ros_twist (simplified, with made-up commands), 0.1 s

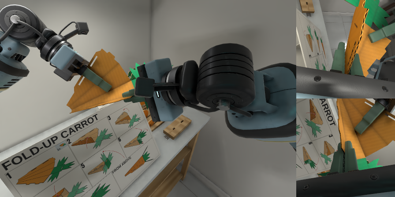R 465 58 1154, 45 75 -49, 44 29 85, 1. L 511 127 1153, -6 -74 -67, -86 -31 41, 5. Base. Camera 190 3 1351, 81 3 -59, 4 -100 0

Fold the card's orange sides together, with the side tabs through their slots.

right_twist: {linear: {x: 0.000, y: 0.000, z: 0.000}, angular: {x: 0.00, y: 0.00, z: 0.00}}
right_gripper: {position: 0.000}
left_twist: {linear: {x: 0.005, y: 0.055, z: 0.056}, angular: {x: -0.19, y: 0.27, z: -0.20}}
left_gripper: {position: 0.013}
cmd_vel: {linear: {x: 0.000, y: 0.000}, angular: {z: 0.00}}
